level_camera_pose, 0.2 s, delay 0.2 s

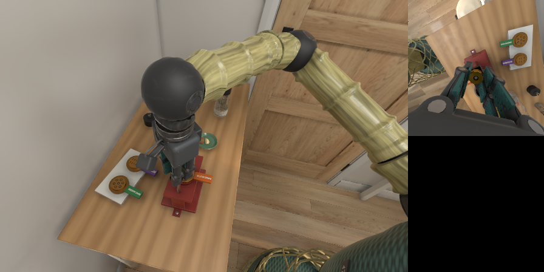R -31 415 227, 0 100 0, -59 0 81, 26. Camera 628, 5 78 62, 100 -7 0
R492604307500600500441500581026

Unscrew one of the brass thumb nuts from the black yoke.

R492604307499600501436499577000
